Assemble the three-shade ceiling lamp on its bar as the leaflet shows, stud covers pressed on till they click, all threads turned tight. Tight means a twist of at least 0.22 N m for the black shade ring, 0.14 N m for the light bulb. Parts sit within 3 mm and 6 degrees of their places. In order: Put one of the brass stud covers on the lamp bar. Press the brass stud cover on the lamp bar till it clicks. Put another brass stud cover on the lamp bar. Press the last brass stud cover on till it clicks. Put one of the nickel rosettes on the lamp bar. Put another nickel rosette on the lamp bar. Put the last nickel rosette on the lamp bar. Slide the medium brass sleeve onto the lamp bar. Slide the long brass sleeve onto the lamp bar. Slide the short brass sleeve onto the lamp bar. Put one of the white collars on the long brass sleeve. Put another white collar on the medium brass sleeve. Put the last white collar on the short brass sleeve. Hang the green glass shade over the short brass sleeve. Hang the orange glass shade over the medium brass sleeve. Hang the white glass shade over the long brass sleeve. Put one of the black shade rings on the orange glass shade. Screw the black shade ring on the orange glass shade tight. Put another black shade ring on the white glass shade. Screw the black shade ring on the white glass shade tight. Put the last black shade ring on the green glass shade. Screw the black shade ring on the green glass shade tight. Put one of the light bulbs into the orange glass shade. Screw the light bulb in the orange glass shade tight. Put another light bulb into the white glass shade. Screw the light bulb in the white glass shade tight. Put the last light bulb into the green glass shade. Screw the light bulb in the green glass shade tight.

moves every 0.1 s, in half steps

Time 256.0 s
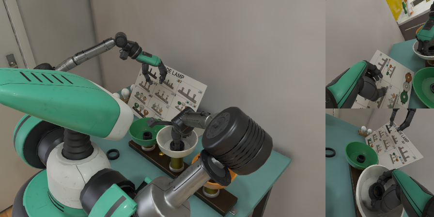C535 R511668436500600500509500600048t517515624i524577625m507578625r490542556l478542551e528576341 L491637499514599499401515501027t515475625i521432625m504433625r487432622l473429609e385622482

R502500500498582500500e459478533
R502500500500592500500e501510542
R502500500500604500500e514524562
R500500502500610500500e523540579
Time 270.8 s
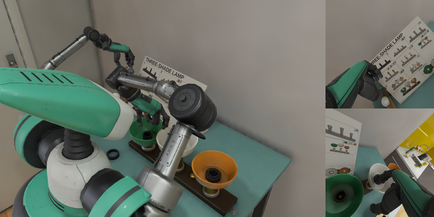C535 R487650444500600499600500494069t515505624i524589625m507589625r490540566l479539559e517591383 L456636535513599508414515451027t515475625i521432625m504433625r487432622l473429609e368628475

R431516522500426502500e493502505
R433522523502428502500 L502500500
R433528521502428502500
R433530521500426502500
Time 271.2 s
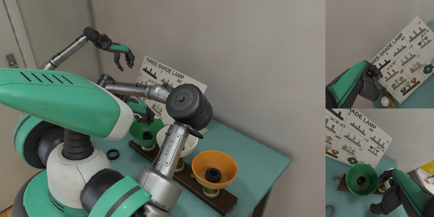C535 R475653448500600500592500539069t515505624i524589625m507589625r490540566l479539559e516592385 L456637535513599508414515451027t515475625i521432625m504433625r487432622l473429609e368628475

R433532521500426500500
R433534521500428502500e504518512
R435536521500428502500
R438546518500432502500e513538518
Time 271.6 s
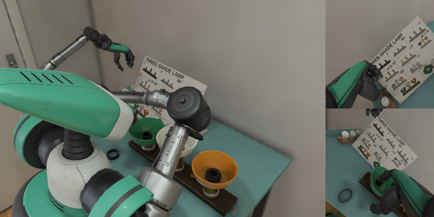C535 R459661453501600499556500583069t515505624i524589625m507589625r490540566l479539559e516596388 L456637535513599508414515451027t515475625i521432625m504433625r487432622l473429609e368628475

R442560518502436502500e517566530
R448580517500444502500e524592535
R456594515500452502500e522614535
R465596512500462502500e519618527
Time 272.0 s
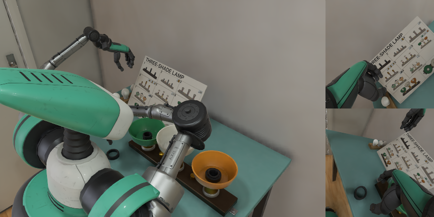C535 R449673457501600499522500598069t515505624i524589625m507589625r490540566l479539559e519613394 L456637535513599508414515451027t515475625i521432625m504433625r487432622l473429609e368628475

R473588509500470502500e513610518
R481568505500480502500e508584509
R488546500500488502500e503556504
R496524499e504528499
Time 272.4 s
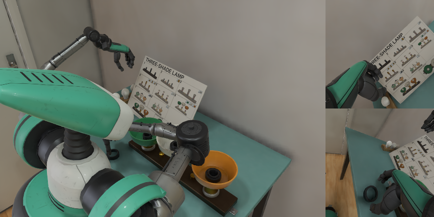C535 R444689458500600499502501600069t515505624i524589625m507589625r490540566l479539559e521631397 L456637535513599508414515451027t515475625i521432625m504433625r487432622l473429609e368628475

Re502510500
hold
hold
hold
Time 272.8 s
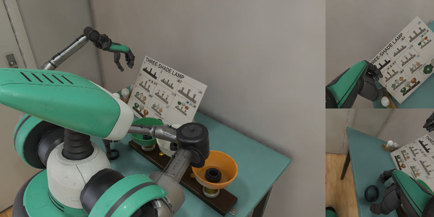C535 R444691458500600500501500600069t515505624i524589625m507589625r490540566l479539559e521632397 L456637535513599508414515451027t515475625i521432625m504433625r487432622l473429609e368628475

hold
R500512500e502522500
R500526502502498500500e502546498
R500538502e501560496
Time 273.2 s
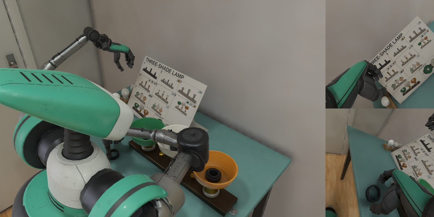C535 R444694459500600500501500600069t515505624i524589625m507589625r490540566l479539559e521636397 L456637535513599508414515451027t515475625i521432625m504433625r487432622l473429609e368628475

R502540502e499558494
R500534500e499550496
R500522500e499534496
R500510500e500518498
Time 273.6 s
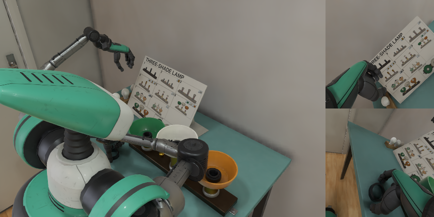C535 R444700459500600500501500600069t515505624i524589625m507589625r490540566l479539559e521646396 L456637535513599508414515451027t515475625i521432625m504433625r487432622l473429609e368628475

hold
R500500498
hold
Rt500504500i500497500m500497500
Rt500506500i500495500m500495500
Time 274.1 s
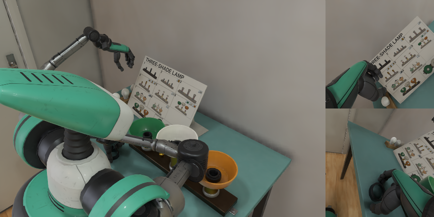C535 R444700459500600500501500600068t515505624i524588625m507589625r490540566l479539559e521647396 L456637535513599508414515451027t515475625i521432625m504433625r487432622l473429609e368628475

Rt500506500m500495500
Rt500505500i500495500m500495500
Rt500505500i500495500m500495500
Rt500504500i500495500m500495500
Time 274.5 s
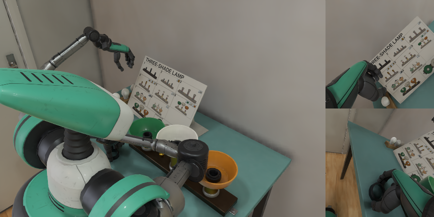C535 R444700459500600500501500600055t515512624i524582625m506582625r490540566l479539559e521647396 L456637535513599508414515451027t515475625i521432625m504433625r487432622l473429609e368628475

Rt500504500i500495500m500495500
Rt500499500i500495500m500495500
Rt500501500i499499500m500499500
Rt500506500i499499500m500499500r500500499
Rt501512499i499498499m500498499r500500497l500500498
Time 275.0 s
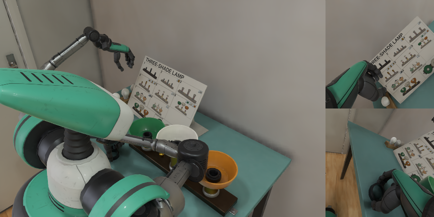C535 R444700459500600500501500600051t515513624i524578626m506579626r490540566l479539559e521647396 L456637535513599508414515451027t515475625i521432625m504433625r487432622l473429609e368628475

Rt501513499i500495500m500495499l501500497
Rr500500497
R500494500t500512499i500493500m500493499r500500497l501501497e500506498
R500486500i499493499r500500497e499514496
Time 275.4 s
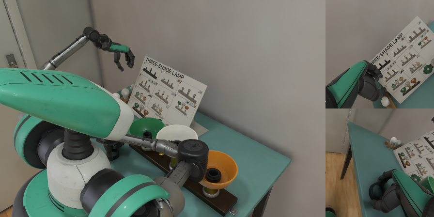C535 R444700459500600500501500600049t515515624i524578626m507579625r490540562l480539556e521647396 L456637535513599508414515451027t515475625i521432625m504433625r487432622l473429609e368628475

R502466500500498500500r500500497l500500498e501512496
R504444499500496500500r500500497l500500498e506490499
R511416502500488500500e516458499
R519400503500480500500t501513498r500501497l500501498e525428494
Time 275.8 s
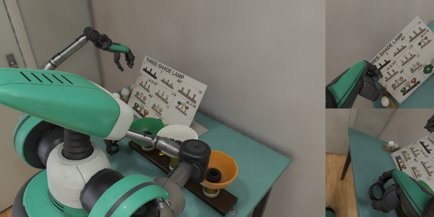C535 R444692459500600501498499600049t515514625i524578626m507578626r490540559l479539554e522645395 L456637535513599508414515451027t515475625i521432625m504433625r487432622l473429609e368628475

R527392504500468500500e537402482
R536394506500458500500e545398468
R546408509498448500500r499501499l500501499e546434462
R552426510498440500500e542478463
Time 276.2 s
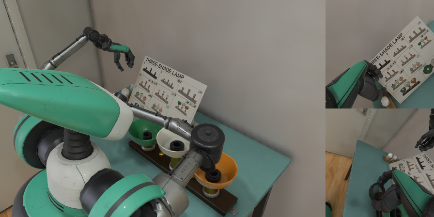C535 R450671460500600501474499597049t515515624i524578626m507578626r490541557l479540552e531628390 L456637535513599508414515451027t515475625i521432625m504433625r487432622l473429609e368628475

R557454511498432502500
R561478512500428502500r500501499l500501499
R563494512500426502500
R563498512500426500500
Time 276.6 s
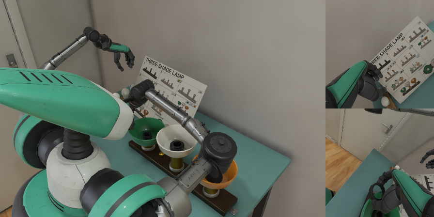C535 R464662462500600500428500570048t515515624i524578626m507578626r490542556l478542551e536633385 L456637535513599508414515451027t515475625i521432625m504433625r487432622l473429609e368628475

R562500510500426500500
R560502510500426500500
R557506511500430500500
R552512510500436498500
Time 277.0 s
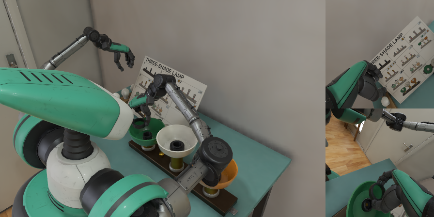C535 R476662464499600500403499526048t515515624i524578626m507578626r490542556l478542551e533638388 L456637535513599508414515451027t515475625i521432625m504433625r487432622l473429609e368628475

R539526506500452498500e475500522
R525538504500468498500e486498512
R512538502500484498500e496498503
R504530501e502498498
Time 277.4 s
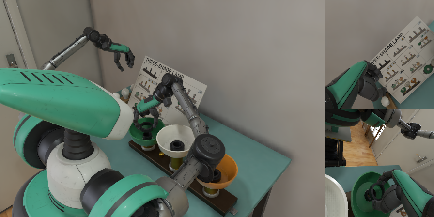C535 R482668465500600500400500502048t515515624i524578626m507578626r490542556l478542551e529638391 L456637535513599508414515451027t515475625i521432625m504433625r487432622l473429609e368628475

R500516500
R500506498
hold
hold
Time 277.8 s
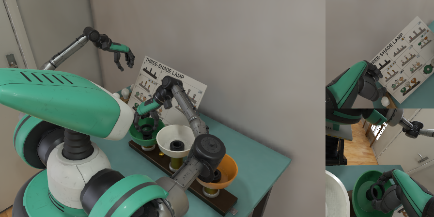C535 R482671465500600500400500501048t515515624i524578626m507578626r490542556l478542551e530638391 L456637535513599508414515451027t515475625i521432625m504433625r487432622l473429609e368628475

R500508500
R500518500
R500526500
R500528500
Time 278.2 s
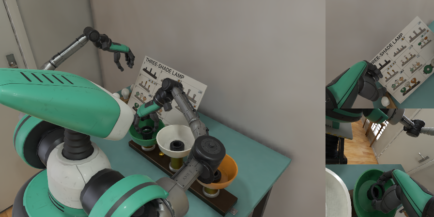C535 R482674465500600500400500501048t515515624i524578626m507578626r490542556l478542551e530640391 L456637535513599508414515451027t515475625i521432625m504433625r487432622l473429609e368628475

R500526500
R500522498
R500518498
R500512500
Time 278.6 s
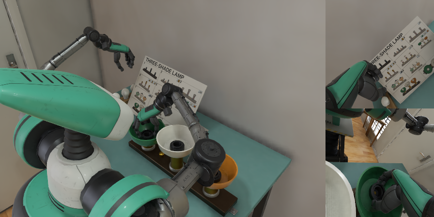C535 R482679465500600500400500501049t515514624i524578626m507578626r490542556l478542551e530642390 L456637535513599508414515451027t515475625i521432625m504433625r487432622l473429609e368628475

R500506500
hold
Rt502513499m499494499r500501500
hold
R500504500500506500500t502515498i500494499m499493498
R500504500500542500500t503521497i500491499m500490498
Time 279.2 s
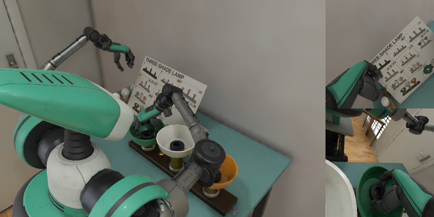C535 R482680465500600500400500502048t515514624i524577625m506578625r490543556l478542551e530643390 L456637535513599508414515451027t515475625i521432625m504433625r487432622l473429609e368628475

R500504500500582500500e558498446
R502504500500604500500t502523496i499490499m500490498
R502504500500608500500
R502504500500606500500
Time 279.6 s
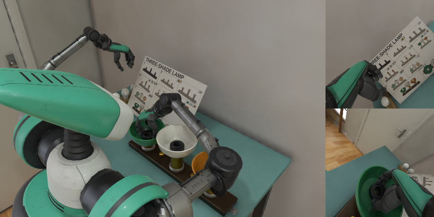C535 R482680465501600500421501561048t516515624i524578626m506578625r490543556l478542551e541640379 L456637534513599508414515451027t515475625i521432625m504433625r487432622l473429609e368628475

R500504498500602500500
R502504498500602500500e507480493
R502504500500606500500
R502504500500608500500
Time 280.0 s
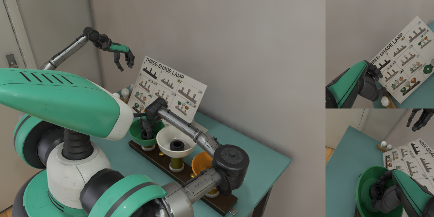C535 R482680465500600500471500596048t515516624i524578626m506578625r490543556l478542551e543635377 L456637535513599508414515451027t515475625i521432625m504433625r487432622l473429609e368628475

R502504500500610498500
R502504500500610498500
R502504500500610498500e436476563
R502504500500610498500
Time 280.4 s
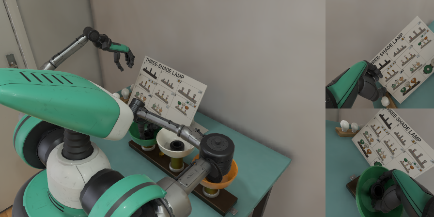C535 R482680465499600500553500585048t516515624i525578626m506578625r490543556l478542551e534632387 L456637535513599508414515451027t515475625i521432625m504433625r487432622l473429609e368628475

R502502500497610496500t500521496m499489497e417488562
R502504500498610498500e412484557
R502502500498606498500e413478549
R502502498500576498500
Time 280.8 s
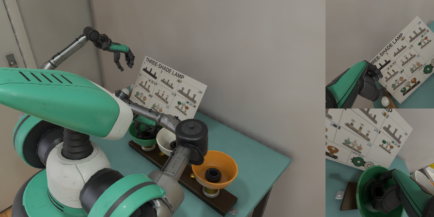C535 R482680466499600500597501526048t515515624i524577626m506578625r490543556l478542551e518628398 L456637535513599508414515451027t515475625i521432625m504433625r487432622l473429609e368628475

hold
hold
hold
R502500498t500513498i499494499m500494499
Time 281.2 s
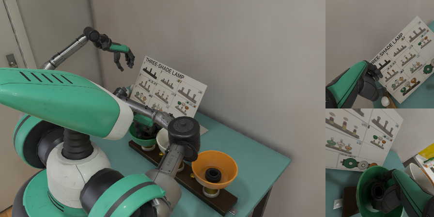C535 R482680465500600501599500511048t515514624i524577626m506578625r490543556l478542551e514629400 L456637535513599508414515451027t515475625i521432625m504433625r487432622l473429609e368628475

Rt500502500i500499500m500499500
Rt500499500i500501500m500501500
R502500498498492500500t500499500i500502500m500502500
R500500498498456500500t500499500i500502500m500502500
R500500500500418500500t499498500i500503500m500503500e561478466
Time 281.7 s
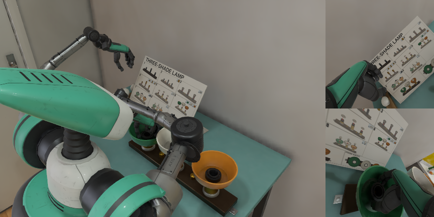C535 R482680465500600499595500530053t515512624i524580626m506580625r490543556l478542551e517628399 L456637535513599508414515451027t515475625i521432625m504433625r487432622l473429609e368628475

R502500500502396500500t499494500i500508500m500507500r500498502l500499502
R502498498500390500500t500493500i499509500m500508500r500497504l500499503
R500498498500390502500r500498507l501498506e579494436
R498498498500390502500l501499503
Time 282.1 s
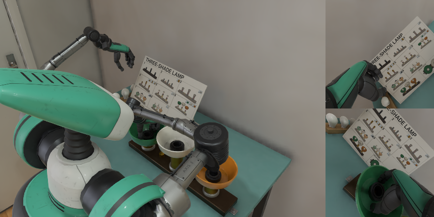C535 R482680465501600499549500587068t515505624i524588626m506588625r490540561l478540555e532625388 L456637535513599508414515451027t515475625i521432625m504433625r487432622l473429609e368628475

R500498498500390502500t500499500r500500503l500500502
R500500500500392502500r500500502l500500502
R502498502500396502500r500500502
R500498502503398504500r500500502e524526472
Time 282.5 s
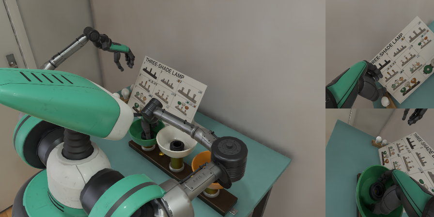C535 R482680465502600499476501597069t515505624i523589626m506588625r490541564l478540557e542629378 L456637535513599508414515451027t515475625i521432625m504433625r487432622l473429609e368628475

R500498500501400504500r500500502l500500502
R500498502500402502500
R500498502500398502500
R500500502500394502500l501499501
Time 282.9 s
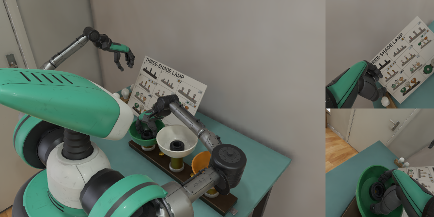C535 R482680465501600500419501558069t515505624i523589626m506588625r490541566l478540559e542637378 L456637535513599508414515451027t515475625i521432625m504433625r487432622l473429609e368628475

R500498500500392502500
R498498500500390502500
R496500499498390502500e419480572
R498502498498390500500e405454575
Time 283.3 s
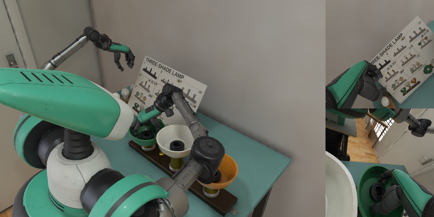C535 R482680465499600500401499486069t515505624i523589626m506588625r490540566l479539560e529640391 L456637535512599508414515451027t515475625i521432625m504433625r487432622l473429609e368628475

R500496500500418500500
R500496500500458500500
hold
hold
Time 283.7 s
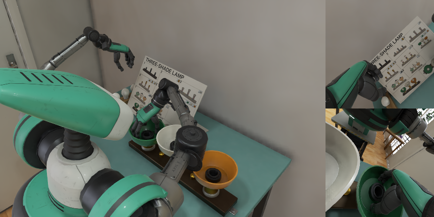C535 R482680465499600500409499459069t515505624i523589626m506588625r490540566l479539560e519636398 L456637535513599508414515451027t515475625i521432625m504433625r487432622l473429609e368628475

hold
hold
Rt500503500i500498500m500497500
Rt500505500i500496500m500495500
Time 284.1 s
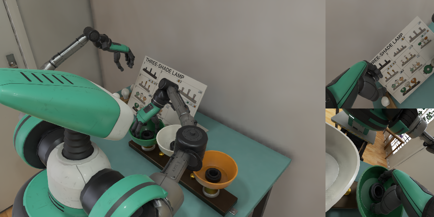C535 R482680465499600500409499459067t515506624i523588626m506587625r490540566l479539560e519636398 L456637535513599508414515451027t515475625i521432625m504433625r487432622l473429609e368628475

Rt500505500
Rt500505500i500496500m500495500
Rt500504500i500496500m500495500
Rt500504500i500496500m500495500
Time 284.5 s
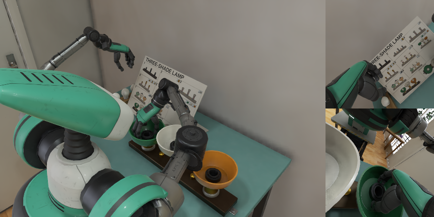C535 R482680465499600500409499459055t515512624i523583626m506580625r490540566l479539560e519636398 L456637535513599508414515451027t515475625i521432625m504433625r487432622l473429609e368628475

Rt500504500i500495500m500495500
Rt500504500i500495500m500495500
Rt500499500i500495500m501500500
Ri500495500m500501500
Rt500504499i500498499m500497499
Rt500513499i500494499m500493498r500500498l500500498
Rt501520497i499491498m500489497r500500497
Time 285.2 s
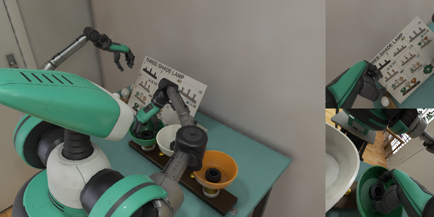C535 R482680465499600500409499459049t515514624i524577625m506578625r490540566l479539559e519636398 L456637535513599508414515451027t515475625i521432625m504433625r487432622l473429609e368628475

Rt501521497i499490499l501500497
R500498500500510500500i499489499m500488498r500500497
R500500502500546498500r500500497l501501497e548498470
R500500502500584498500i499489498r500500497
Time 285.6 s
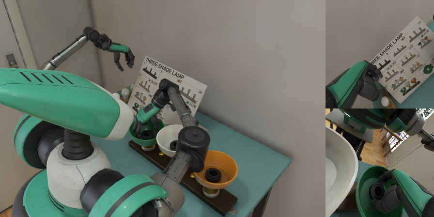C535 R482680465500600500404500471048t516515624i524577626m507577625r490540562l479539556e523636396 L456637535513599508414515451027t515475625i521432625m504433625r487432622l473429609e368628475

R502500500502606500500r500500497l500500498e596492429
R502500500502612500500m499489497r500500497l500500498
R502500500502612500500e569462428
R502500502500608500500
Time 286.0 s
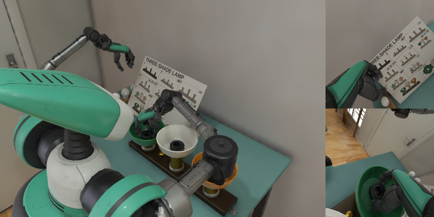C535 R482680465501600500410501544047t515515624i524576625m506577625r491540559l479540553e539632382 L456637535513599508414515451027t515475625i521432625m504433625r487432622l473429609e368628475

R502500500500598502500t501521496r499501498l500501498e522416460
R502500500502590500500
R502500500502586500500
R502500500500586500500r500501499l500501499e478434500
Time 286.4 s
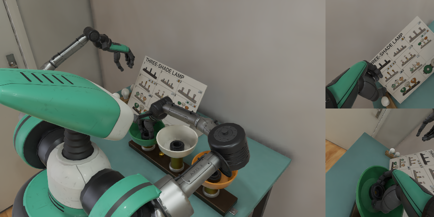C535 R482680465500600500455500589047t515515624i524576625m506577625r490541557l479541551e540615376 L456637535513599508414515451027t515475625i521432625m504433625r487432622l473429609e368628475

R502502500500586500500e484482515
R500500500498594498500e481506530
R500500500500602498500r500502499 Le500498498
R500500500500608498500
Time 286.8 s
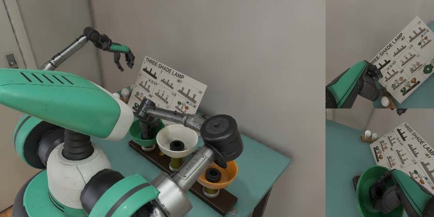C535 R482680465499600499518501598047t515515624i524576625m506578625r490542556l478542551e535612381 L456637535512599508414514451027t515475625i521432625m504433625r487432622l473429609e368628475

R500500500500610498500e431494560
R498500500500612498500e440548567
R498500500500610500500e444588568
R498500500498610500500e435582561
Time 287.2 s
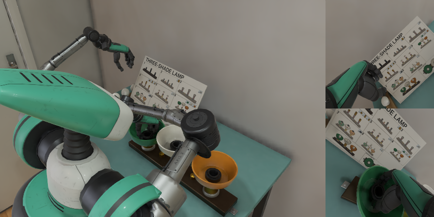C535 R482680466500600500576500565047t515515624i524576625m506578625r490543556l478542551e524619393 L456637535513599508414515451027t515475625i521432625m504433625r487432622l473429609e368628475

R498500498498606500500
R495500497498572498500
Rt503521497
hold
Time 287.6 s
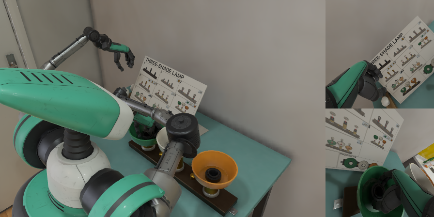C535 R482680466500600500599500511047t514515624i524577625m506578625r490543556l478542551e514626400 L456637535513599508414515451027t515475625i521432625m504433625r487432622l473429609e368628475

R498498498500500502500
hold
R496500499
Rt502516498i499491499m500491498
R496498499t501506500i499496500m500496500
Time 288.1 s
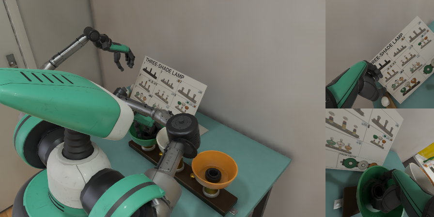C535 R482680466500600500599500510048t515515625i524577625m506578626r490543556l478542551e514626400 L457637535513599508414515451027t515475625i521432625m504433625r487432622l473429609e368628475

Rt500499500i500501500m500501500
Rt500499500
R498498500498492500500t500498500i500501500m500501500
R498498500498458502500t500497500i500501500m500501500
R500500500500420502500t500495500i500504500m500504500r500499501l500500501
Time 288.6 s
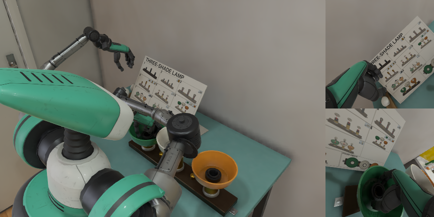C535 R482680466499600499598501521053t515513625i524580626m506581626r490543556l478542551e516625399 L456637535513599508414515451027t515475625i521432625m504433625r487432622l473429609e368628475

R500500498500396502500t500491499i500510499m500510499r500498504l500499503
R502500498500392500500t500493500i500509500m500510499l501497504e584510445
R502500498500392500500t500496500i500505500m500504500r500498506l501498505
R502500500500392502500r500500504l500499503
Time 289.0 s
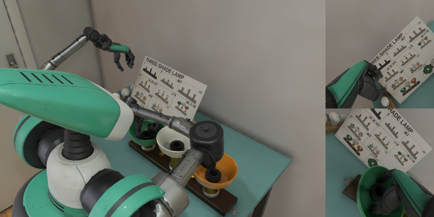C535 R482680466500600499566501575070t515505624i524589625m506591625r490541559l479539554e531626389 L456637535513599508414515451027t515475625i521432625m504433625r487432622l473429609e368628475

R502498500500390502500m500498500r500500503l500500502e566516436
R502500500500390502500r500500502l500500502
R502500498502394502500r500500502
R502500500501398504500r500500502l501500502
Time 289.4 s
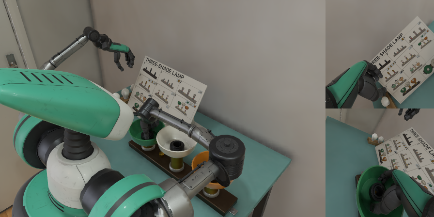C535 R482680465501600498495502600069t515505624i524589625m506589625r490541563l478539557e542630378 L456637535513599508414515451027t515475625i521432625m504433625r487432622l473429609e368628475

R500498502501400504500r500500502
R500500502500402502500l500500501
R500500502500400502500l500500501e482534523
R502500500498396502500
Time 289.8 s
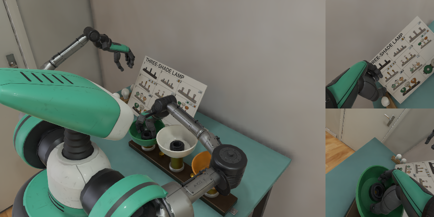C535 R482680465502600499426502567069t515505624i524589625m506589625r490541566l479539559e542637379 L456637535513599508414515451027t515475625i521432625m504433625r487432622l473429609e368628475

R502500502500392502500e450520555
R500500500500390502500
R498500500500390502500e419484572
R498500498498390500500e403466573
